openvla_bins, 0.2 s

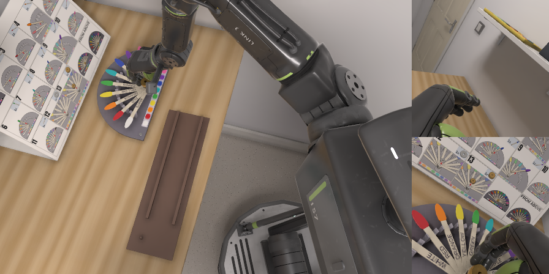R -167 -152 1109, 2 37 93, -92 -35 16, 21, tips 14 29 124, 24 64 125, 6 65 126, -11 43 56, -22 42 51. L -161 329 542, -80 -32 51, 50 -82 29, 96, tips 15 12 123, 21 -106 124, 4 -106 125, -13 -107 122, -28 -104 102. Base. Camera 1035, -1 -37 -93

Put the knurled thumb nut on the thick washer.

128 128 127 128 130 134 71 128 124 128 128 131 128 128 132 128 128 128 128 128 128 128 128 128 128 128 128 128 255 128 128 128 128 128 128 128 128 128 128 128 128 128 128 128 128 128 128
